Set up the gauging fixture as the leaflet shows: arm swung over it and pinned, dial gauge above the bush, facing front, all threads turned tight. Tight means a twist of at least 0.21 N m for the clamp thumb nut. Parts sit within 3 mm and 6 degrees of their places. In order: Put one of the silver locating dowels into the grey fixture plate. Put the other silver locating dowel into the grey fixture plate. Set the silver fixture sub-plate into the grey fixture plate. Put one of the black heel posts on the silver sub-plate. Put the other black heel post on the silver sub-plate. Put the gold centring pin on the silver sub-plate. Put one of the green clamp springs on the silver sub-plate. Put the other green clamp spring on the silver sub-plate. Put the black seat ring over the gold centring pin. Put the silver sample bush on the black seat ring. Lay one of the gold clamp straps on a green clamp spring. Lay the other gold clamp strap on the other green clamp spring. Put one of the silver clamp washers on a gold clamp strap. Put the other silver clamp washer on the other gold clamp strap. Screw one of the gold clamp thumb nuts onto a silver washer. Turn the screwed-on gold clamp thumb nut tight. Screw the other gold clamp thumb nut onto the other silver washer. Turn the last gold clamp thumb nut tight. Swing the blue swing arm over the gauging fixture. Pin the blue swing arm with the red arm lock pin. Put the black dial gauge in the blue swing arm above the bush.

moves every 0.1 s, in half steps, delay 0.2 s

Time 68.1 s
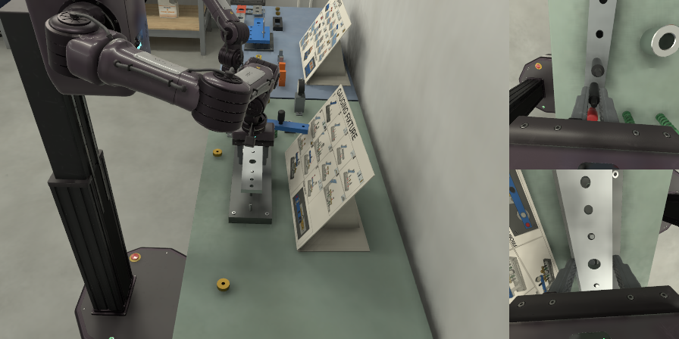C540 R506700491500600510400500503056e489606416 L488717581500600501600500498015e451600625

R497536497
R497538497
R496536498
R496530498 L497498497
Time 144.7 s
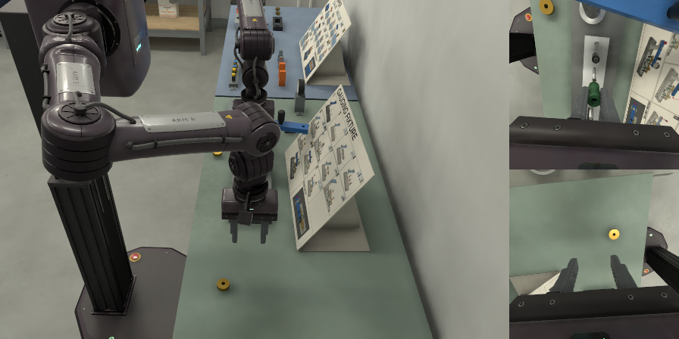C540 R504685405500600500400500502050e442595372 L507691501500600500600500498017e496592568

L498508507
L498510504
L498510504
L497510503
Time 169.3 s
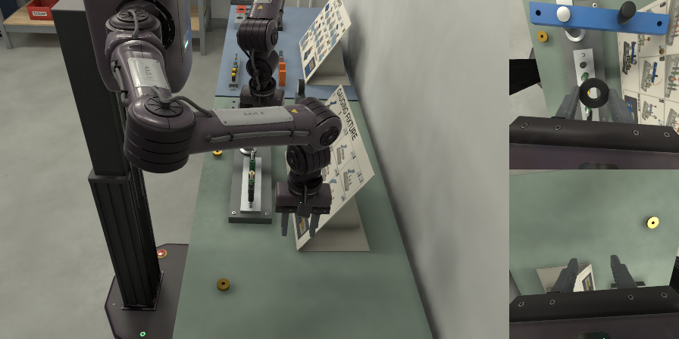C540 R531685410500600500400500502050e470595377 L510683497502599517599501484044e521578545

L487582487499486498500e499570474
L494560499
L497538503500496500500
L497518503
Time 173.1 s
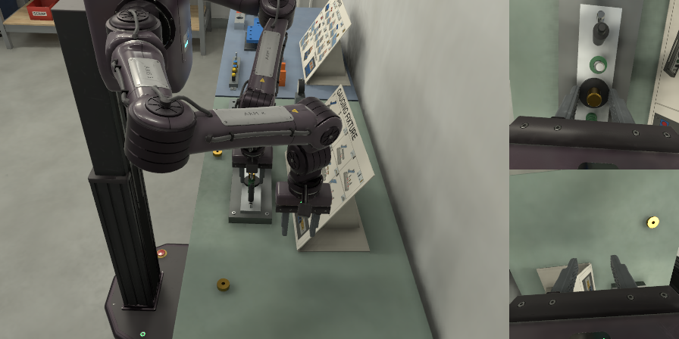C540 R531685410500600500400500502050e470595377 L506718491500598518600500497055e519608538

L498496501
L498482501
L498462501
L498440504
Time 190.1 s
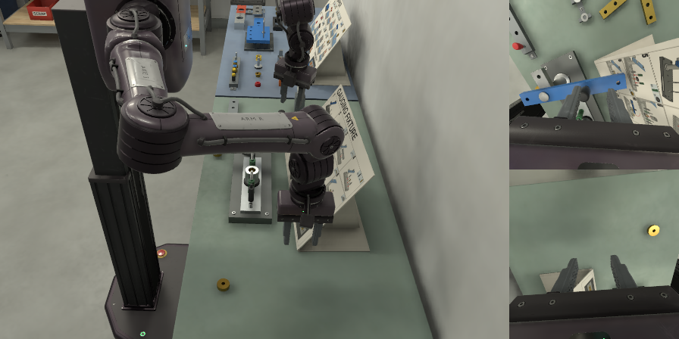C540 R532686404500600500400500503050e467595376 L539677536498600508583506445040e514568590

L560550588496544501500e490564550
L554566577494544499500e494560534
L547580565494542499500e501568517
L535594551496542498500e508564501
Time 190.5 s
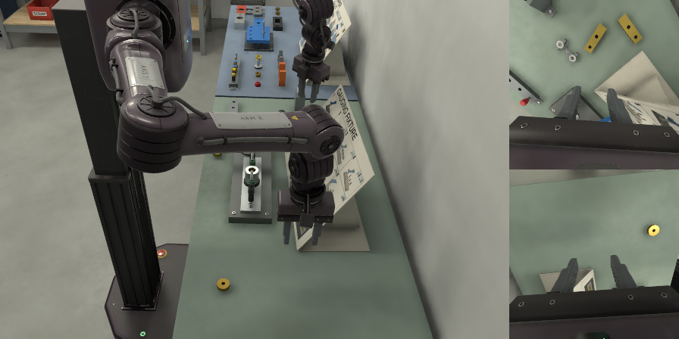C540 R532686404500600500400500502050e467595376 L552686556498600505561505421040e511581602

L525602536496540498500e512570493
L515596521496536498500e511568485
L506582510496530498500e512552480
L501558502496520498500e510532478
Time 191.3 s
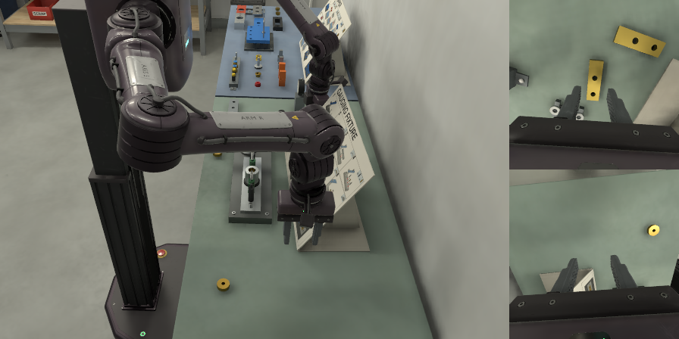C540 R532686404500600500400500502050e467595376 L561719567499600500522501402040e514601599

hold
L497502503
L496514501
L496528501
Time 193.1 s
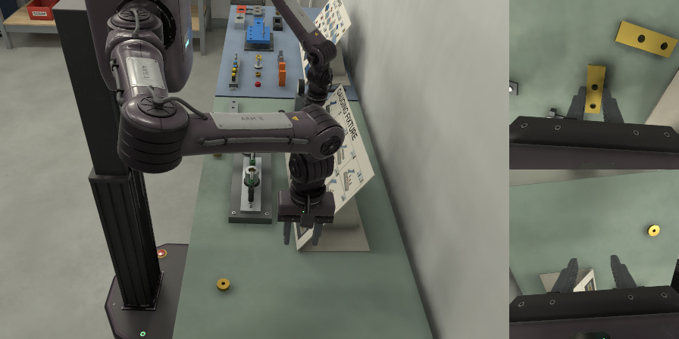C540 R532686404500600500400500502050e467595376 L560722567500600500518500402024e513601600

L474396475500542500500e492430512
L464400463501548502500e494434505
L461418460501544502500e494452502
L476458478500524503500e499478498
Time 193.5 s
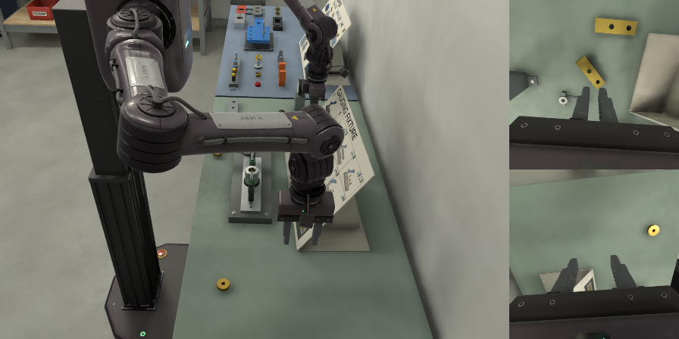C540 R532686404500600500400500502050e467595376 L556700562501600500491500400000e510586605

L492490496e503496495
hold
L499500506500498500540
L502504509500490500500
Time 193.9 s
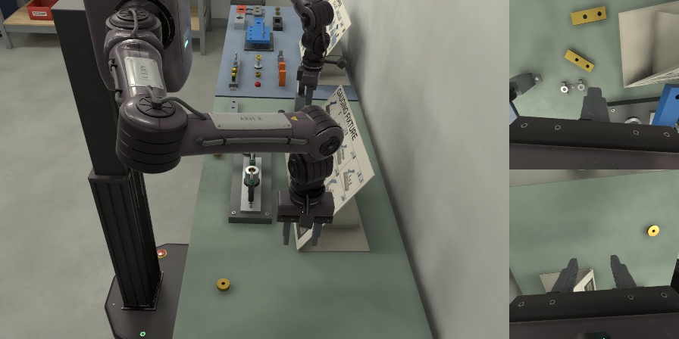C540 R532686404500600500400500502050e467595376 L552692558500600500476500403000e510583605

R496496501 L506510513500478500500
L511524519500462500500
L513538525499448498500
L513554525499442498500
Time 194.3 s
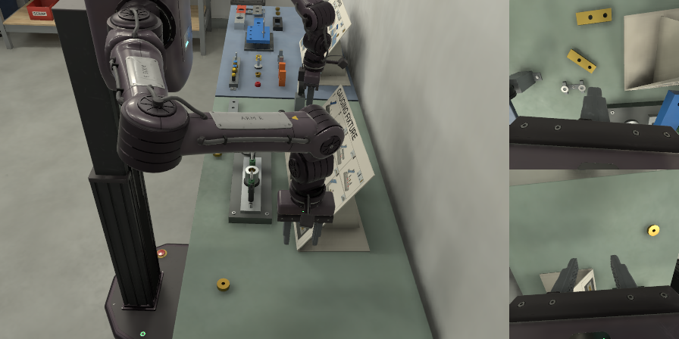C540 R532686404500600500400500502050e467595376 L554694560500600500488500401002e510586605

R497498503 L514564523500440500500
L509566514500440500500
L504560507502442499500
L501550504502442499500
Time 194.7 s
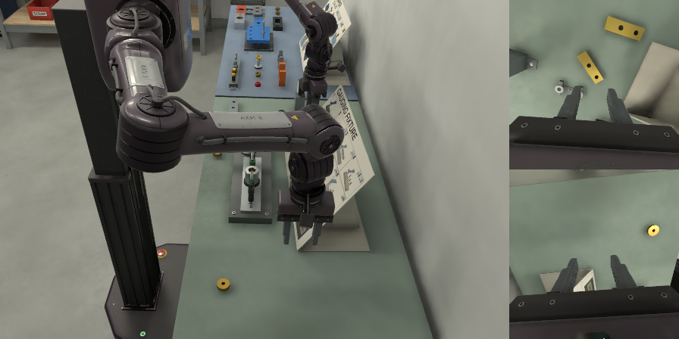C540 R532685404500600500400500502050e467595376 L557707565499600500532500405040e511596604

L500540503499446498500
L498530504499456498500e504522489
L497518503500470500500e505514488
L498508501500486500500
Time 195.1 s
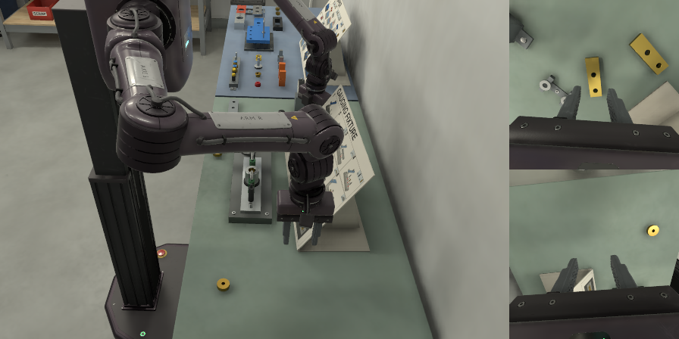C540 R531686404500600500400500502050e466595376 L558718565500600500568500427040e511603603

hold
hold
hold
hold
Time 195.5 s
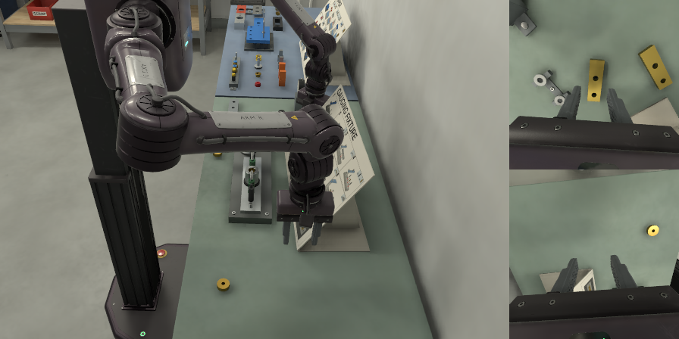C540 R531686404500600500400500502050e467595376 L558719566500600500575500434040e511604602

hold
L497498503
R497498503
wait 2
L498516501
L500532503500498500500
L500536503
L501530502500498497460
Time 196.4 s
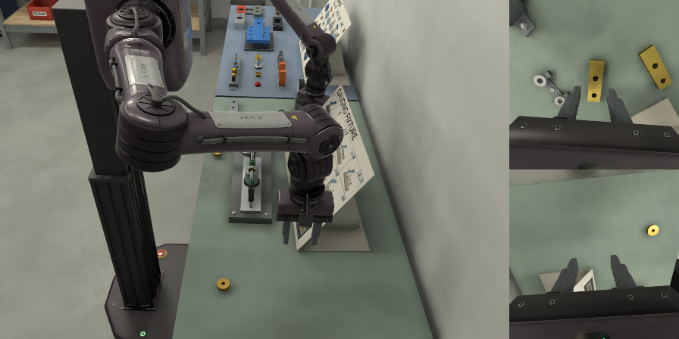C540 R531685404500600500400500502050e467595376 L558722566500600500575500434040e512606601

L498520501
L496508501500500500500
L498500501
hold
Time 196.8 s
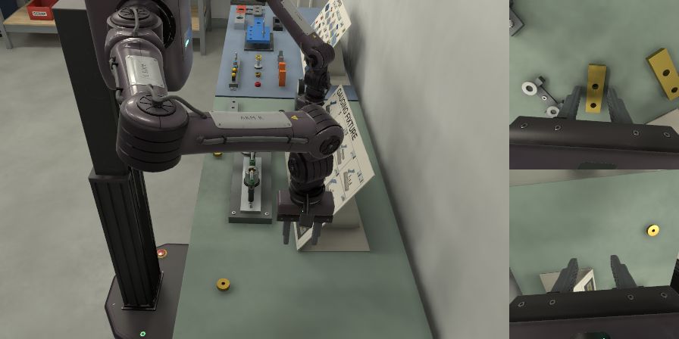C540 R531686404500600500400500502050e467595376 L558728566500600500576500435029e512609599

hold
hold
hold
L498484501500504500500
L497464500500508500500
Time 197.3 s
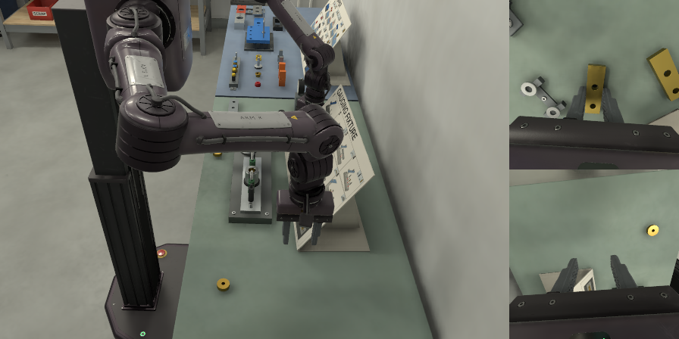C540 R531686404500600500400500502050e467595376 L558728566500600500576500435024e512609599

L496440498500516500500
L491424495500526500500
L485410489500538500500
L479404481500550500500e499438514
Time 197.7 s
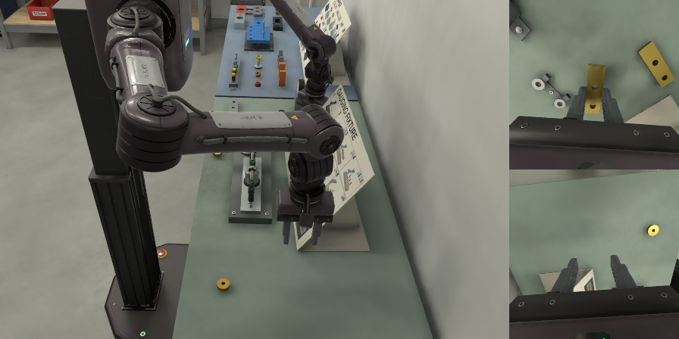C540 R531686404500600500400500502050e467595376 L558716565500600500567500426024e511602603

L471406472500558500500
L464410463498562501500
L456418453498562501500
L449428449501562502500
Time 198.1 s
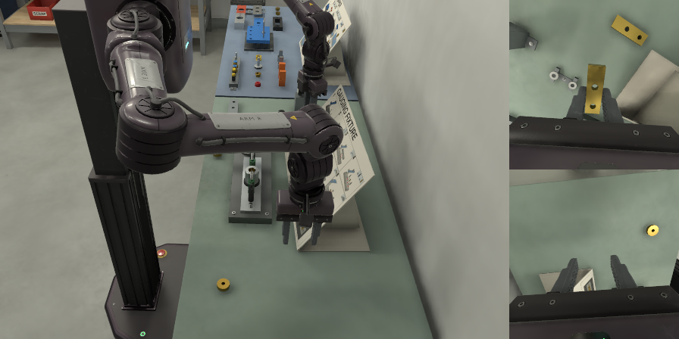C540 R531685404500600500400500502050e466596376 L552696559501600500530500405024e509589607

L443438441501562502500
L441448435500562500500e514466473
L438456429500562500500e519470466
L435462429500562500500e521472459
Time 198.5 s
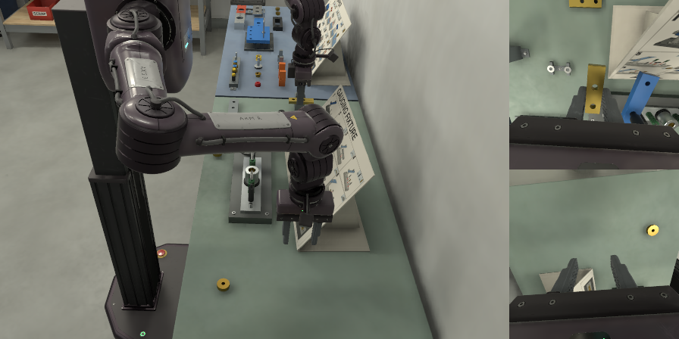C540 R531685404500600500400500502050e466595376 L540682545501600500483500401024e509581605

L433470429498562501500e521476454
L433472426498562501500
L431480427498562501500
L431490427500562500500
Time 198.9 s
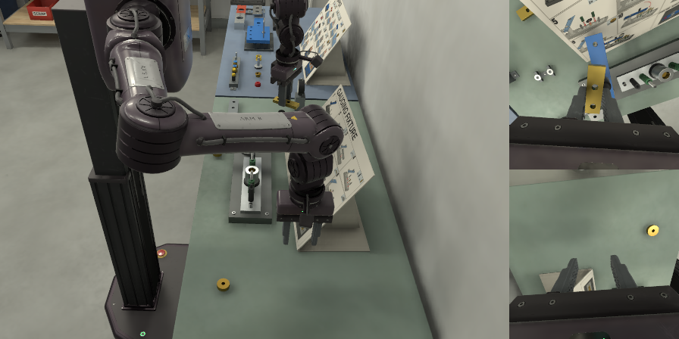C540 R531686404500600500400500502050e467595376 L526675529500600500439500421024e514575595

L431508427500562500500
L435528432498562501500
L448552444498560501500
L462568461499558498500e519532429
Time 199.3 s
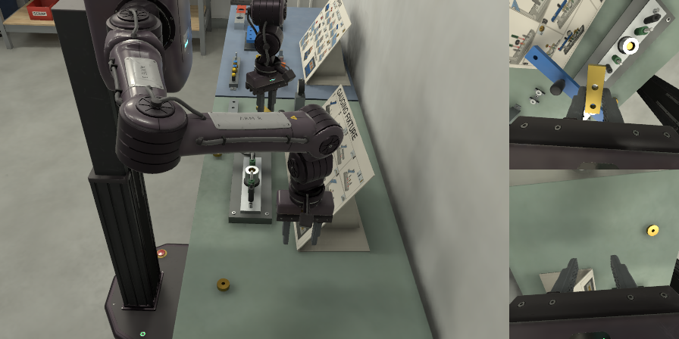C540 R531686404500600500400500502050e467595376 L512677512500600500409500458024e521575578

L475568479497550500500e512530449
L488558492498538501500
L494544499500526500500
L497528503499516498500
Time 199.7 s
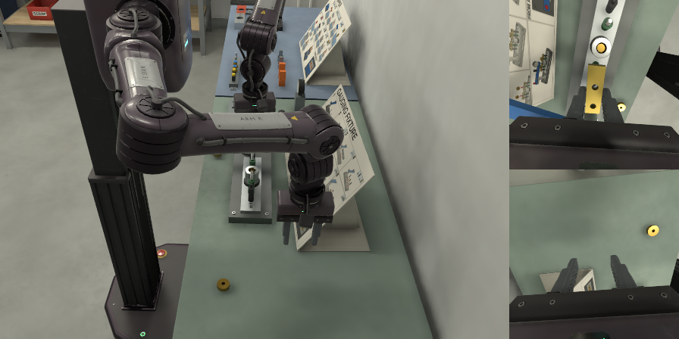C540 R531686404500600500400500502050e467595376 L507691506499600500400499495024e524582566

L497512503
L497502503500502500500
hold
hold
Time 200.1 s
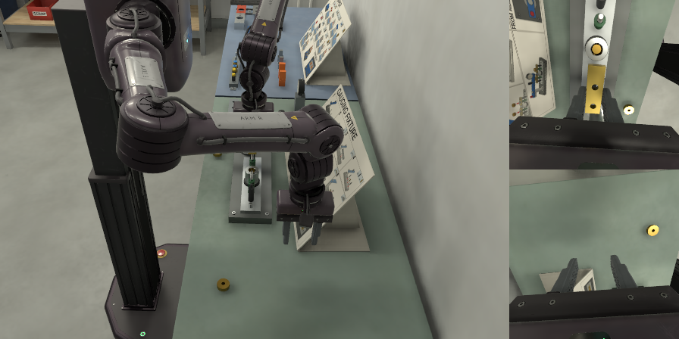C540 R531686404500600500400500502050e467595376 L506696506500600500400500502024e524584564

hold
L498502501
L500506500
L499510498
L498510501
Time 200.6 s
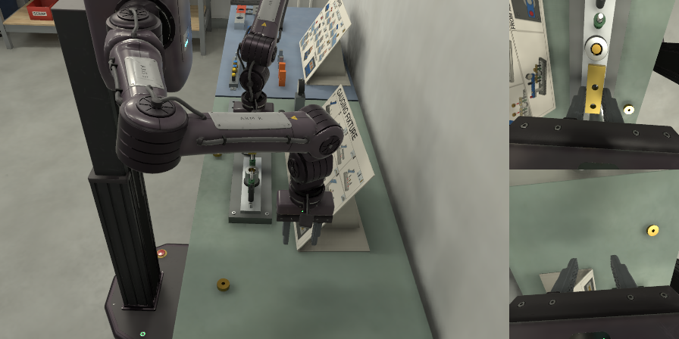C540 R531686404500600500400500502050e467595376 L507696506500600500400500502024e524585564

L497510503
L497508503
L497508503
L498510501
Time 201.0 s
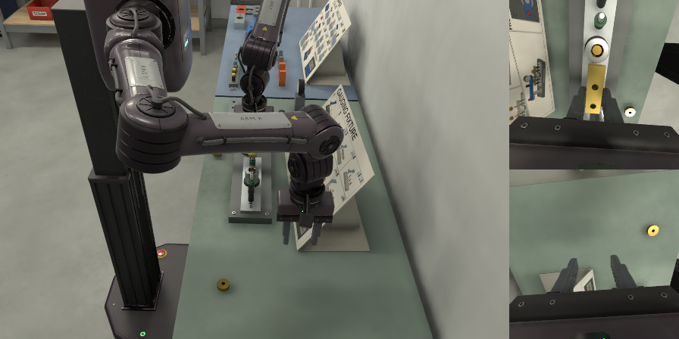C540 R531686404500600500400500502050e467595376 L507699506500600500400500502024e524587563

L498510501
L497508503
L497508503
L497510503
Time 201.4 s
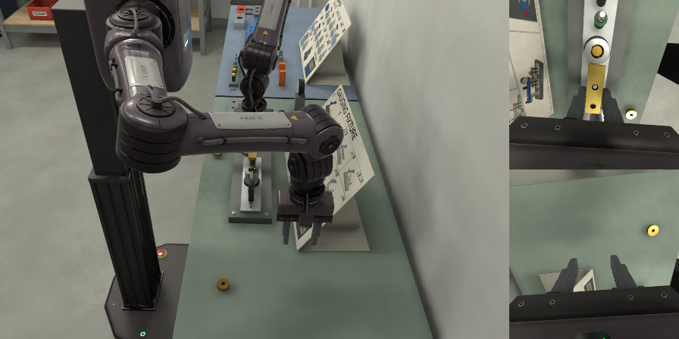C540 R531686404500600500400500502050e467595376 L507701506500600500400500502024e525588563

L498510501
L498510501
L498510501
L497508503
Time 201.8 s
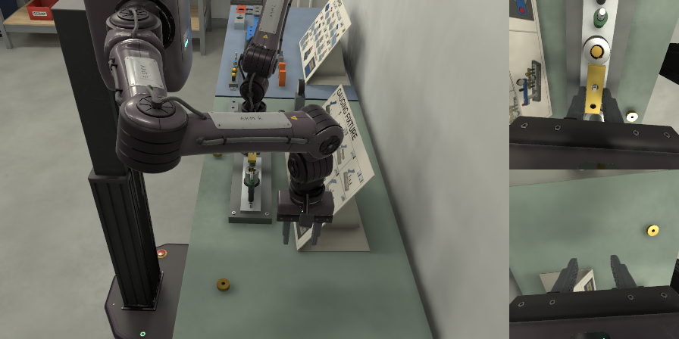C540 R531686404500600500400500502050e467595376 L507704506500600500400500502024e525590562

L497508503
L498508501
L498506501
hold
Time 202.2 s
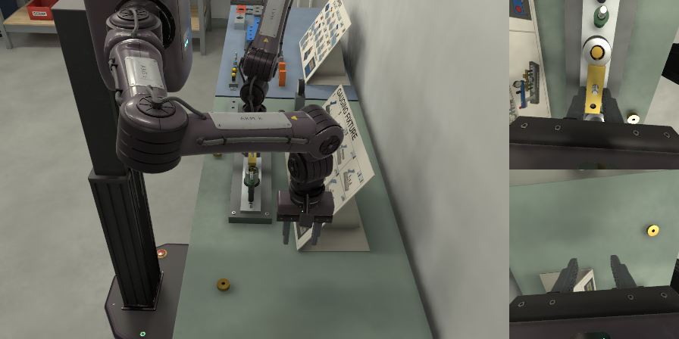C540 R531686404500600500400500502050e467595376 L507706506500600500400500502024e525592562

hold
hold
hold
L498502504500500500510
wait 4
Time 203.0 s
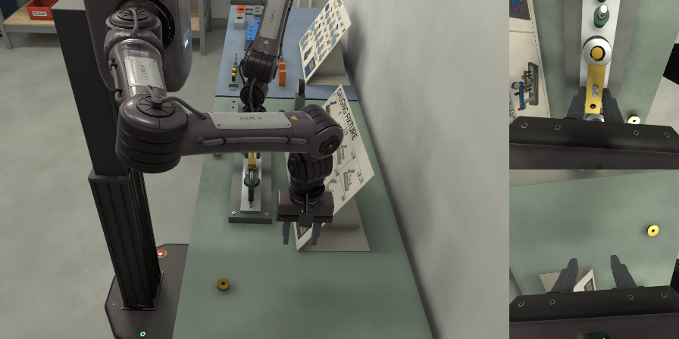C540 R531686404500600500400500502050e467595376 L507707505500600500400500503025e525592561

L498500501
L498488501
L497470500
L497450503499500498506
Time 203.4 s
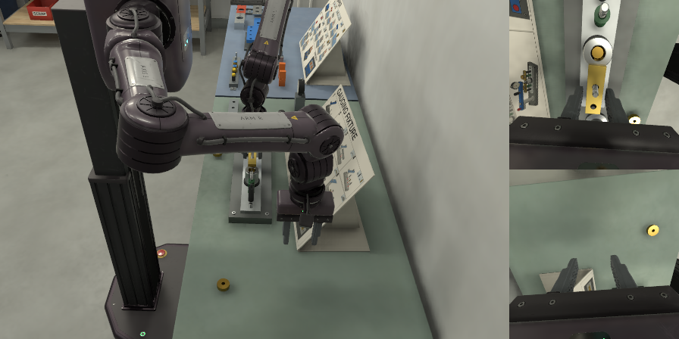C540 R531686404500600500400500502050e467595376 L507706506500600500400500502034e525592562

L498434504500498500500
L504424507500492500500
L509420514500484500500
L518422524500476500500
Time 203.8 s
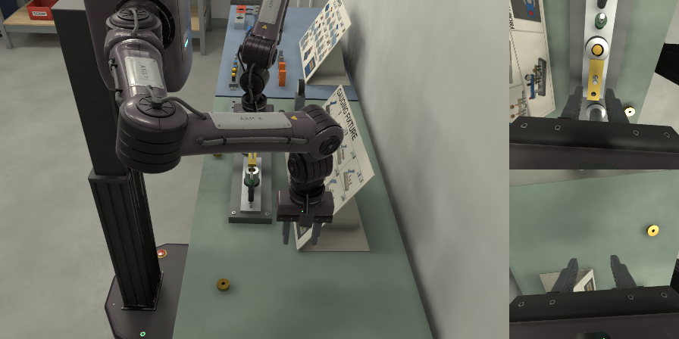C540 R531686404500600500400500502050e467595376 L507693506500600500400500500040e524583566

L528428534500466500500
L538442546501456502500e480464564
L548456554501448502500e478476568
L554472559500444500500e477490566
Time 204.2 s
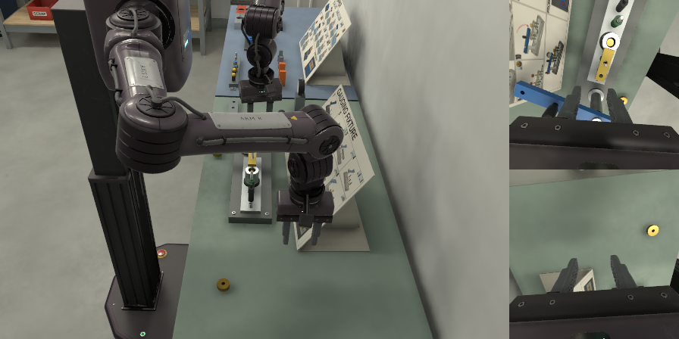C540 R531686404500600500400500502050e467595376 L514677513500600500403500474040e520574578

L557484562500440500500e478498560
L557496565500438500500
L557502565502438499500
L557508565502440499500
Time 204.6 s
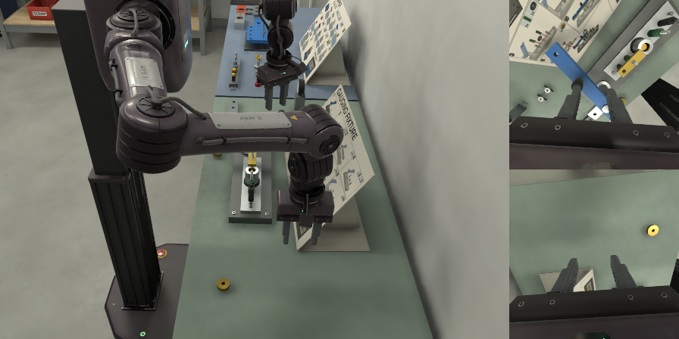C540 R531685404500600500400500502050e467595376 L526673526500600499425499434040e515573593

L558510563500440500500
L560512562500438500500
L560512559500438500500
L563510557502438499500
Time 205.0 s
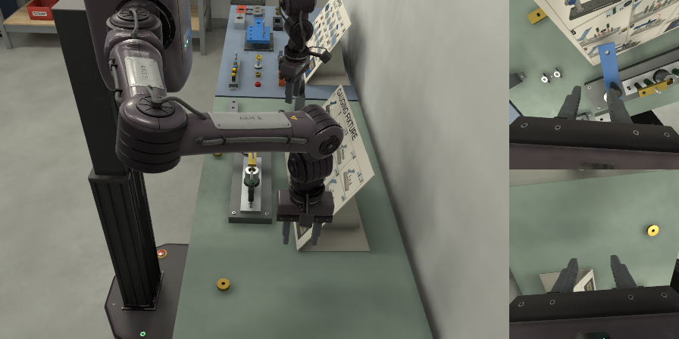C540 R531686404500600500400500502050e467595376 L539676540500600500463500407040e511577602

L566510554502438499500e501510502
L570510546500440500500
L573510541500440500500
L576512528502438499500
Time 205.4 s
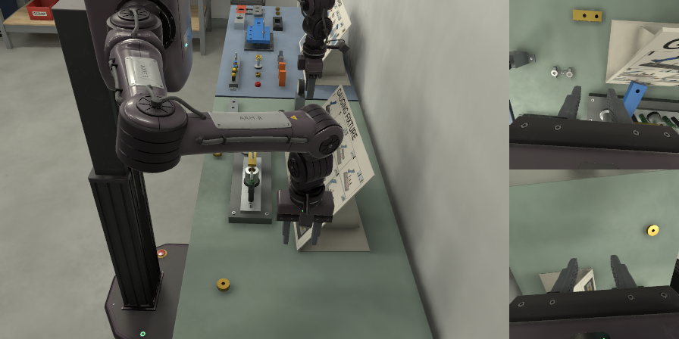C540 R531686404500600500400500502050e467595376 L554678551499600500509500400040e510580603

L578512516500438497500
L573520504500440497500
L566534497502440499500
L553552495500440500500
